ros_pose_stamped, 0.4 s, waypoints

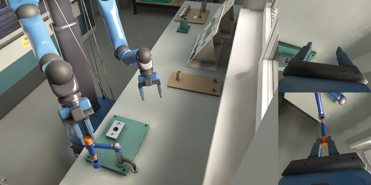R 820 -309 316, 48 -5 -87, 12 99 1, 24. L 618 118 88, 34 -7 -94, 58 80 15, 82. Base. Camera 1277 -403 886, -61 41 -67, 60 79 -6
right_pose: {position: {x: 0.8204, y: -0.3086, z: 0.3161}, orientation: {x: 0.061, y: 0.966, z: -0.012, w: 0.252}}
right_gripper: {position: 0.0236}
left_pose: {position: {x: 0.6183, y: 0.1179, z: 0.0880}, orientation: {x: 0.314, y: 0.933, z: 0.020, w: 0.176}}
left_gripper: {position: 0.0818}
base: {forward: 0.0000, left: 0.0000, turn_left: 0.000}

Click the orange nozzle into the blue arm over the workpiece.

right_pose: {position: {x: 0.8203, y: -0.3088, z: 0.3164}, orientation: {x: 0.061, y: 0.966, z: -0.012, w: 0.252}}
right_gripper: {position: 0.0000}
left_pose: {position: {x: 0.6181, y: 0.1201, z: 0.0883}, orientation: {x: 0.312, y: 0.934, z: 0.022, w: 0.172}}
base: {forward: 0.0000, left: -0.0001, turn_left: 0.000}
